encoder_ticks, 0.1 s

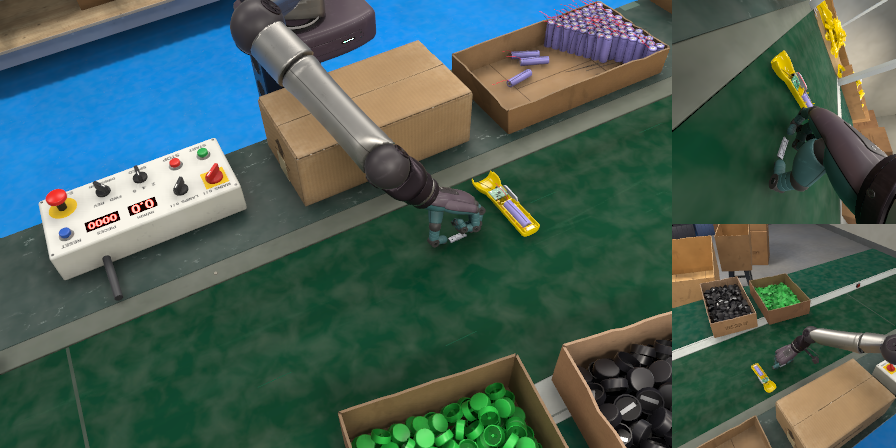R joints 29 76 51 59 -12 46 -105, 723 41 -2, 34 0 -94, 1 100 0, 28, tips 17 17 106, 16 77 108, 6 43 74, -10 40 66, -21 39 59. Torso joints 592. Camera 1391 -418 971, -63 21 -75, 42 90 -10
2383,2911,2632,2716,1914,2567,854,28,17,17,106,16,77,108,6,43,74,-10,40,66,-21,39,59,592

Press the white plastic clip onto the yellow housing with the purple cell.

2383,2911,2632,2716,1914,2566,854,20,16,22,106,16,72,108,6,43,75,-10,41,66,-21,39,59,592
